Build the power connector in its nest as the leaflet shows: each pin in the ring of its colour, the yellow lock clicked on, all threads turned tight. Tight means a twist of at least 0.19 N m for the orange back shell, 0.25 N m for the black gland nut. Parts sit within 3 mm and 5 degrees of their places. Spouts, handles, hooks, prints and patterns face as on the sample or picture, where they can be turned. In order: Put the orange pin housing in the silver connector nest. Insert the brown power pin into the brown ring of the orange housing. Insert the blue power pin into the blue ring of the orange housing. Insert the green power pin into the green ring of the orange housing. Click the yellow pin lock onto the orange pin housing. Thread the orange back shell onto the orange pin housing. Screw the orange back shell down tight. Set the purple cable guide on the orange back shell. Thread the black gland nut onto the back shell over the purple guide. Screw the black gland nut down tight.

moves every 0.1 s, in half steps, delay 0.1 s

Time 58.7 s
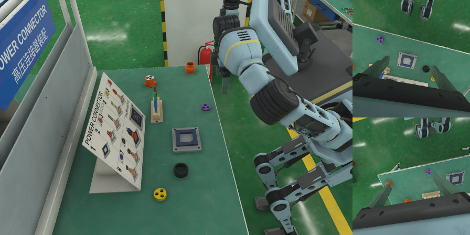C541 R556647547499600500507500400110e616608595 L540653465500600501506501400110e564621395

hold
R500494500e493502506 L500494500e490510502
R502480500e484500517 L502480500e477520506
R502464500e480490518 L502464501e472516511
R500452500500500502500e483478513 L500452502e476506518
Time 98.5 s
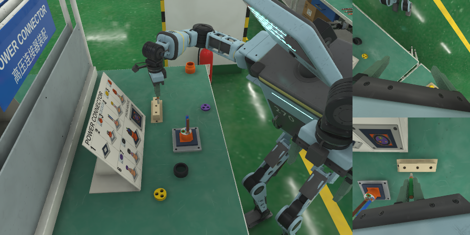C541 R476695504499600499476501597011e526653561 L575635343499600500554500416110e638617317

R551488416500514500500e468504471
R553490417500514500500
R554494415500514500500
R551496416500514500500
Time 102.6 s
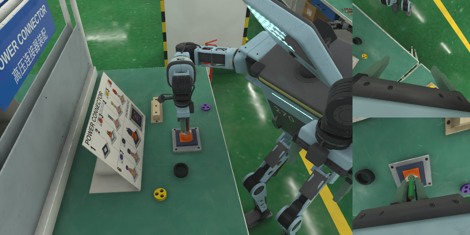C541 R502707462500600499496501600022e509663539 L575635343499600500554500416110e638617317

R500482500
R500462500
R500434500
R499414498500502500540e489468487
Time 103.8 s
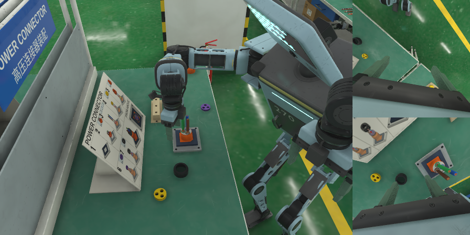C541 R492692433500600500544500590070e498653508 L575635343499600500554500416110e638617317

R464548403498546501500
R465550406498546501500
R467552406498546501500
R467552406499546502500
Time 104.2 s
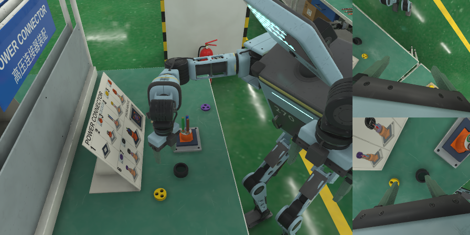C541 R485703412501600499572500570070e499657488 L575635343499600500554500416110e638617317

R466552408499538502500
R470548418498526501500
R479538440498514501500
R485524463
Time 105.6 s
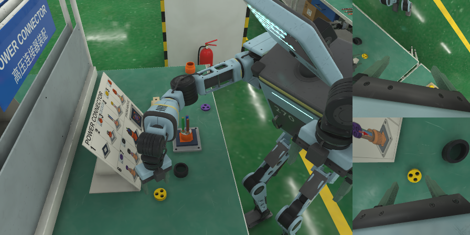C541 R478716393500600499585501553070e505662466 L575635343499600500554500416110e638617317

R512556501
R508548500
R502530499500500500460
R500514500500500500460
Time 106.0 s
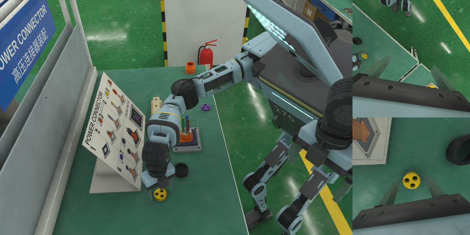C541 R480725393500600499585500553070e506667467 L575635343499600500554500416110e638617317

R500506500500500500460
R500502500500500500460
R500500500500500500490
R500500500500500500490
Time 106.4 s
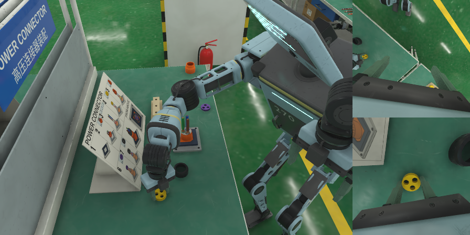C541 R481727393500600499585500553044e506667466 L575635343499600500554500416110e638617317

R500500500500500500490
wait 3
R501488504
R505472512
R515454529500502500500
R526444550
R532438566
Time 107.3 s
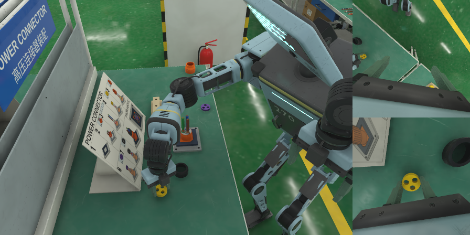C541 R483720397500600499585501552044e502664475 L575635343499600500554500416110e638617317

R536440574501502498500e476474581
R539446579
R539450581
R540450581
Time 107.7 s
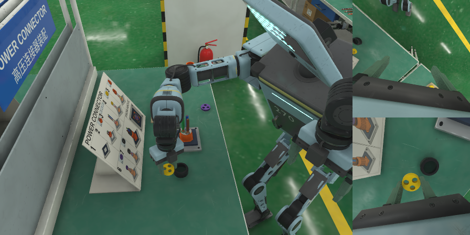C541 R490707413499600498586501552044e498660492 L575635343499600500554500416110e638617317

R540454581502502499500
R542456584
R541458586501502498500
R541460586501502498500
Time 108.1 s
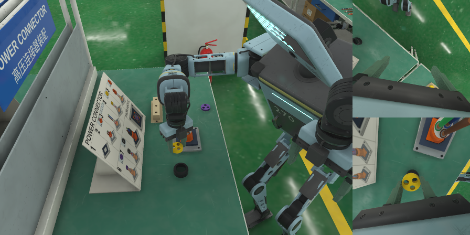C541 R499697431499600499586501551044e498656509 L575635343499600500554501416110e638617317

R542464584
R540470583
R536476576501502498500
R527490555
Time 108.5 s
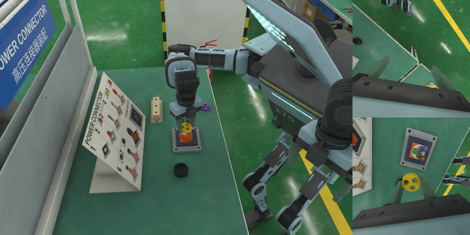C541 R507690448499600499587501550044e502654525 L575635343499600500554501416110e638617317

R516500531
R507504512
hold
R500500500
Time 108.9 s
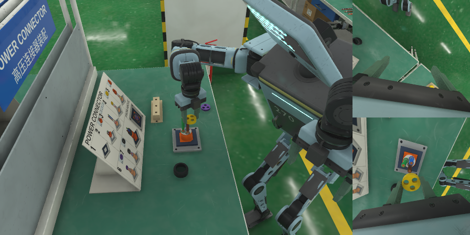C541 R510690454500600499587500549044e504654529 L575635343499600500554500416110e638617317

hold
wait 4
R493500512500498500500
R485502525
R481504532500498500500e516494540
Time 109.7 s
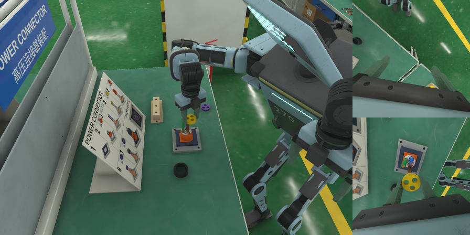C541 R509689456500600499586500550044e505654532 L575635343499600500554500416110e638617317

R484504531
R488504522
R493506512500498500500
R497512505
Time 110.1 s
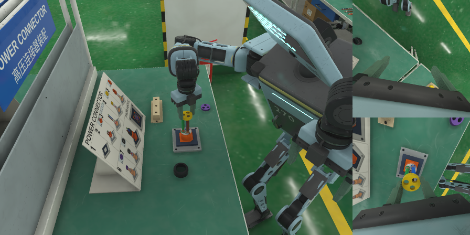C541 R506690462500600499586500551044e507653538 L575635344499600500554500416110e638617317

R499518502
R500524500
R500528500
R500540500500502500500
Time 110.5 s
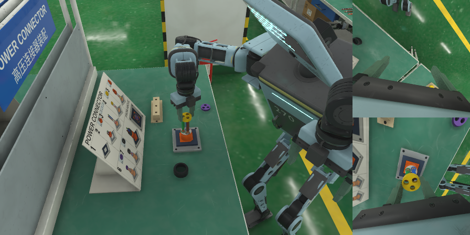C541 R506695462500600499586500552044e508655538 L575635343499600500554500416110e638617317

R500550500
R500554500
R502554501
R502546501
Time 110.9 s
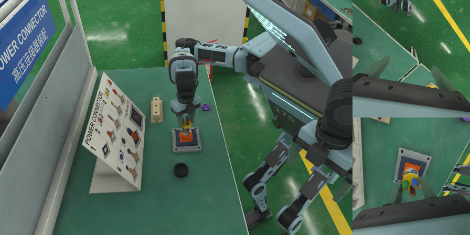C541 R506705462500600499586500551044e509659539 L575635343499600500554500416110e638617317

R500538500
R500530500
R500526500
R500530500
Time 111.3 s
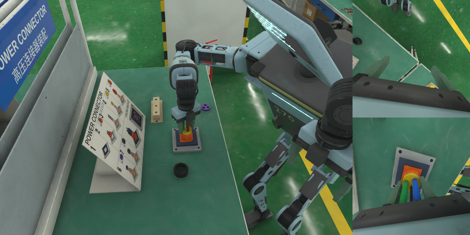C541 R506711462499600499586501551044e509661540 L575635344499600500554500416110e638617317

R500536500
hold
hold
R500522500
R500510500
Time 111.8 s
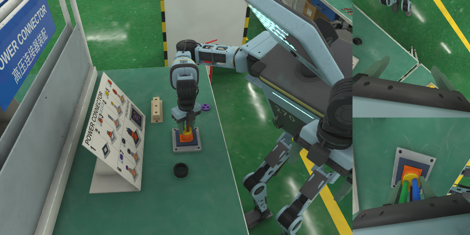C541 R506712462499600499586501551044e509661540 L575635344499600500554501416110e638617317

R501500498
R501492498
R501490498
hold
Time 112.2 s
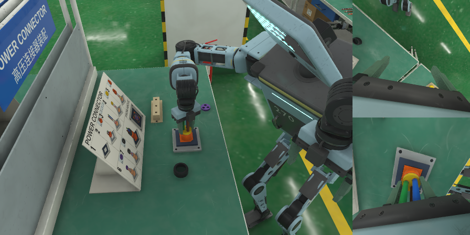C541 R506711462500600500586500551044e509661539 L574635343499600500554500416110e638617317

hold
hold
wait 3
R500502500
R500506500498500499515
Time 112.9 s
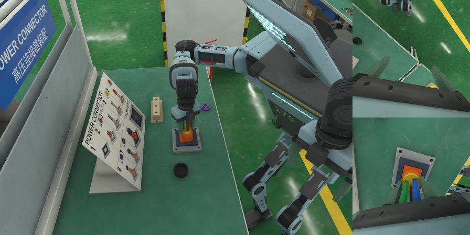C541 R506711462500600500586500551044e509661539 L575635344499600500554500416110e638617317

R500506500
hold
hold
R500500500
R502488501e499490498
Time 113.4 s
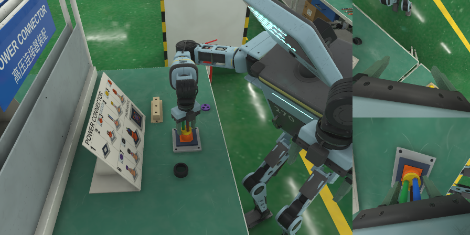C541 R506712462500600499586501551059e509661540 L575635343499600500554500416110e638617317

R500472500e498484499
R500446500e497478497
R500426500
R500420500
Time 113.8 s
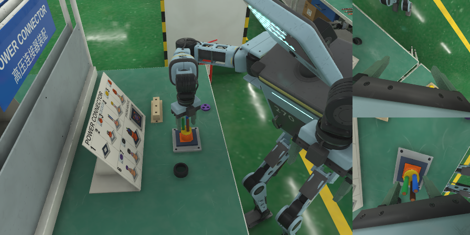C541 R506701462500600499586501551059e509657539 L575635343499600500554500416110e638617317

R497428503500498500523
R488456522500482500500
R476484545501464498500
R464510567501444498500
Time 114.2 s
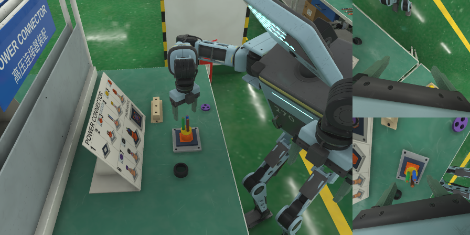C541 R503691467500600499579501562082e510654542 L575635343499600500554500416110e638617317

R460528578500428500500
R466540588498420501500
R474546590498418499500
R482546592500416500500
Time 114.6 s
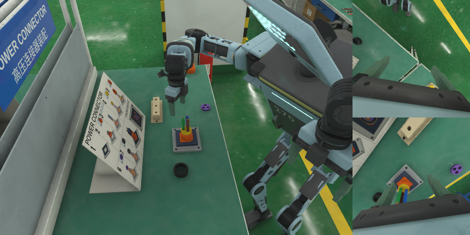C541 R496698485501600498533501594082e522653558 L575635343499600500554500416110e638617317

R489546588499414502500
R495538573498426501500
R500524548499448502500
R500512523500472500500
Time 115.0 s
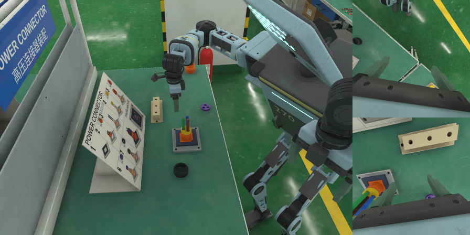C541 R494706501500600499482501598082e534650568 L575635344499600500554500416110e638617317

hold
R499502502
hold
hold
B495503492
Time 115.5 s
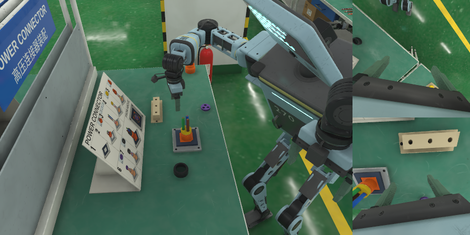C541 R494707502500600499478501597082e535649568 L575635343499600500554500416110e638617317

B484509477
B472516459
R508494502500500502500 B465520449
B465520448
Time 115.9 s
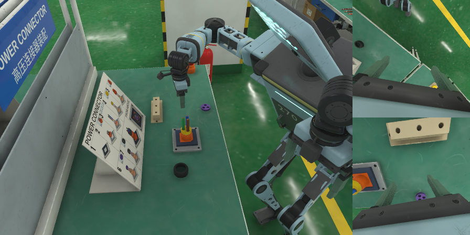C541 R507707514501600499486501599082e559649578 L574635349499600500547500412110e635617318

B471516458
B484509477
hold
hold
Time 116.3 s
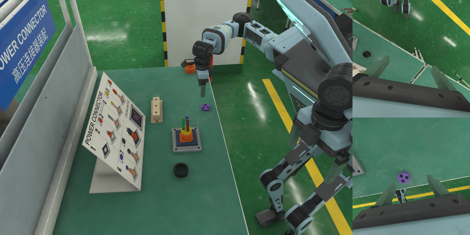C541 R527706527499600499496501600082e579649584 L577635356499600500537500407110e633617318

hold
hold
hold
hold
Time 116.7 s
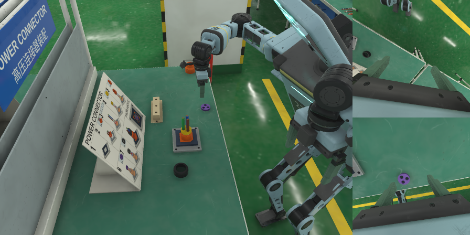C541 R525707526500600499496501600082e578649584 L576635356499600500538500407110e633617318

hold
R499500516
R497500536
R493502566
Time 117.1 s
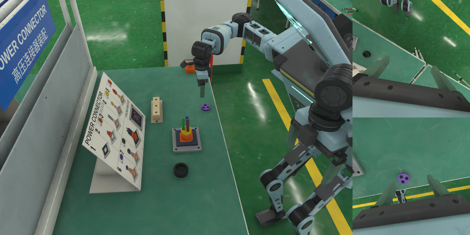C541 R525707528500600499496501600082e580648584 L576635355499600500537500407110e633617318

R491502592
R490502606
R490502608
R488502609498500500500e539490509
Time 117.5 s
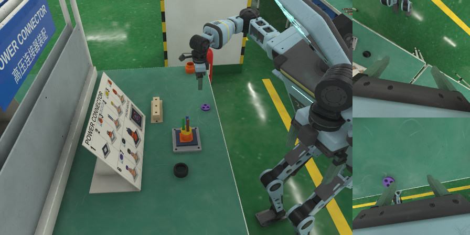C541 R523707548500600499496501600082e591644587 L576635356499600500537500407110e633617318

R487502611e532496506
R488504609e522496504
R490504610e516498503
R490502610
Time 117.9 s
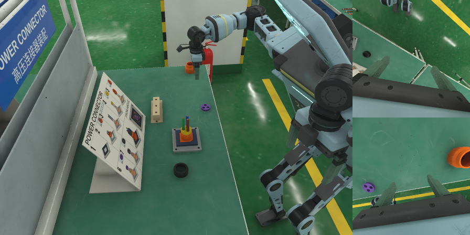C541 R521708572500600498496502600082e596643589 L576635356499600500537500407110e633617318

R488502607
R488504603
R489502595
R493500570
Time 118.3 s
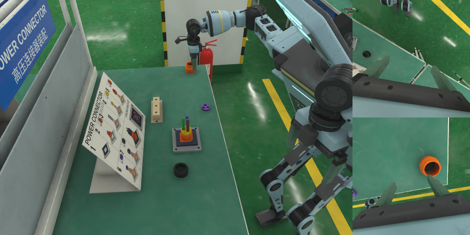C541 R518708595501600498496502600082e594643588 L576635356499600500537500407110e633617318

R495500544
R496504520
R500506506
hold
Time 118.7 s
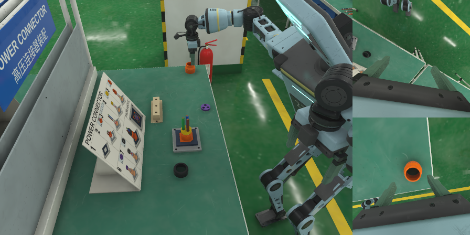C541 R518709603501600498496502600082e592644588 L576635356499600500537500407110e633617318

R500502500
hold
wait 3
R498498498
hold
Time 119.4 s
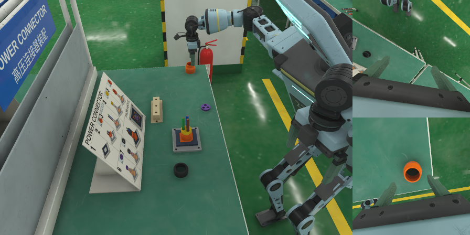C541 R518709603500600499496501600082e592644588 L576635356499600500537500407110e633617318

hold
hold
R490512503
R483526507
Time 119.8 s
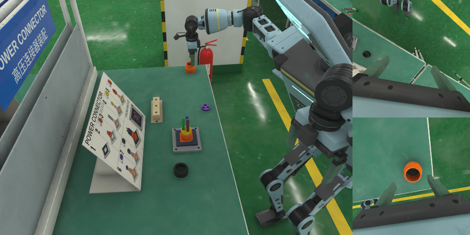C541 R517710603500600499496501600082e591644588 L576635356499600500537500407110e633617318

R485548507
R492564505
R496556504
R498534500500500502468e496514500
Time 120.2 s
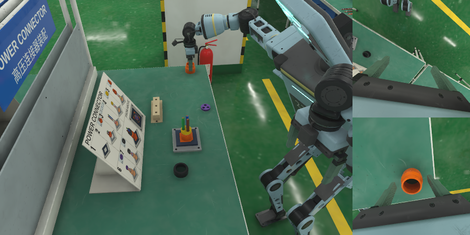C541 R514721604501600498496502600082e586646587 L576635356499600500537500407110e633617318

R500516500e502508500
hold
R502502500
hold
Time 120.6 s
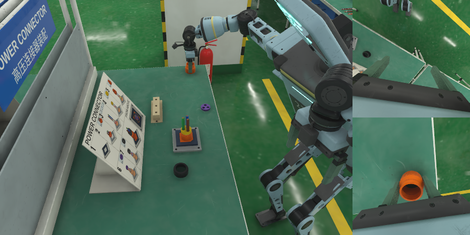C541 R514723604500600498496502600057e587647587 L576635356499600500537500407110e633617318

hold
R500500500500500500492
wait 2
R499490488500492500500
R498478472500480500500
R494466443500468500500
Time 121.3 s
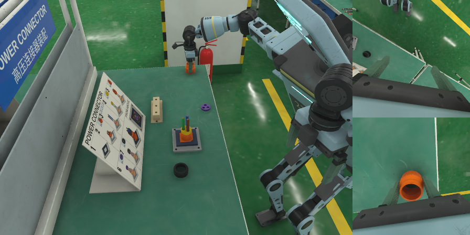C541 R514721601500600499489501599057e588647587 L576635356499600500537500407110e633617318

R492460417500460500500
R492460401500456500500
R492462397500456500500
R490464397500456500500
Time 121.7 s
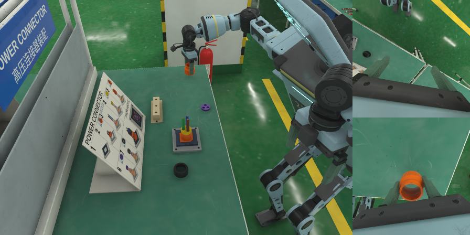C541 R512713582500600499459501591057e588645587 L576635356499600500537500407110e633617318

R490466395498456500500
R490468395498456500500
R488468395500456500500
R488468393500454502500
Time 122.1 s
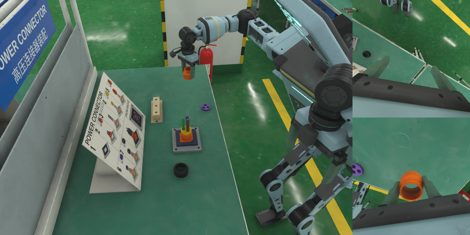C541 R510705559500600499431501573057e583647585 L576635356499600500537500407110e633617318

R490468395498454500500
R490470395498456500500
R488470395500456500500
R488470395500456502500e434520465
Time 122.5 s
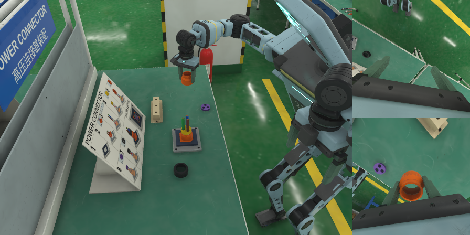C541 R508699536500600499411501546057e571651580 L576635356499600500537500407110e633617318

R490470393500456502500e431514459
R490472393500456500500e428508450
R490474395500456500500e428512442
R488474395500456500500e429510436
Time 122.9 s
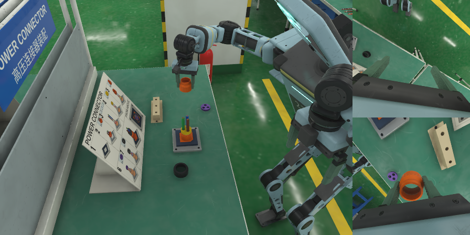C541 R506693513500600499401500514057e556654570 L576635356499600500537500407110e633617318

R490476393500456500500
R490476393500456502500
R488474393500458502500
R490480397500466500500e446482420
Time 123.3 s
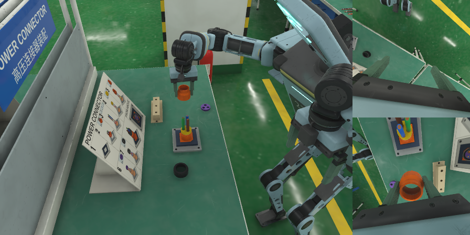C541 R503688490500600499402500482057e541655554 L576635356499600500537500407110e633617318

R489486405500474500500e457468429
R491494431e475470454
R495502458e484486469
R499504482498500500500e493496485
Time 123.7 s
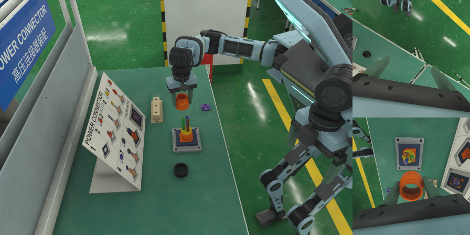C541 R502686474500600499404500471057e535650542 L576636355499600500538500407110e633617318

R500502496
hold
hold
hold
hold
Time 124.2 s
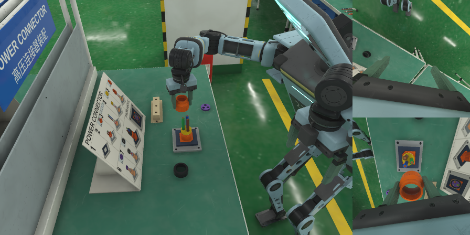C541 R502687473500600498404500470057e535650541 L576635356499600500537500407110e633617318

hold
R505502482502480502500
R513502463502456502500
R518504451502430500500
R515506455500412500500
